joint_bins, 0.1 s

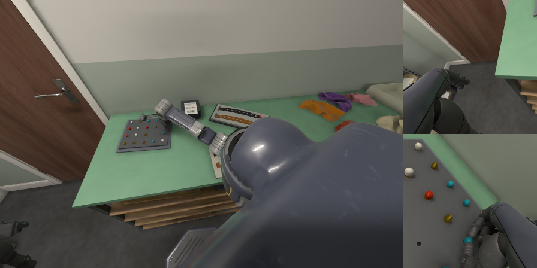R joints 43 49 -54 70 17 -71 36, 626 -358 17, -1 0 -100, 89 -45 -1, 2, tips 17 34 106, 19 57 108, 7 44 72, -10 41 64, -21 39 57. L joints 60 54 -67 124 40 -98 38, 442 220 150, 0 0 -100, -100 0 0, 96, tips 15 12 123, 21 -106 124, 4 -106 125, -13 -107 122, -28 -104 102. Torso joints 558. Base. Head -50 48. Camera 84 -60 598, 43 -51 -75, -76 -65 0

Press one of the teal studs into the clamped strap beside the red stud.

128 128 128 128 128 128 128 1 128 129 128 128 127 128 128 128 126 128 128 126 128 129 127 128 128 128 128 128 128 128 255 128 128 128 128 128 128 128 128 128 128 128 128 128 128 128 128 128 128 128 128 128
